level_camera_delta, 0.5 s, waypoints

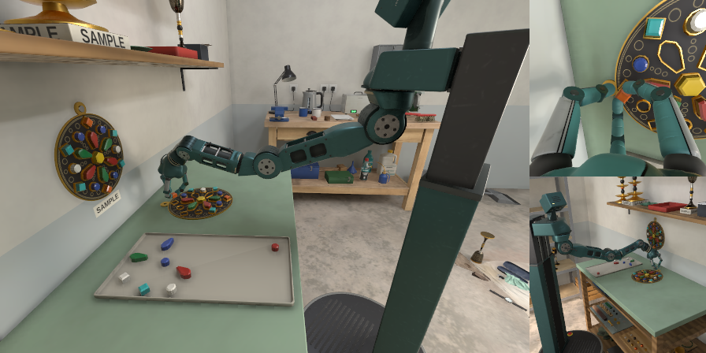R -362 428 830, -25 95 17, 80 30 -52, 17, tips 0 -14 150, 15 9 152, -16 9 151. Base. Camera 478, 0 40 92, 100 0 0

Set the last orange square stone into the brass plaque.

R499507499500500501485t500500500i494497497m506497497 B500500500
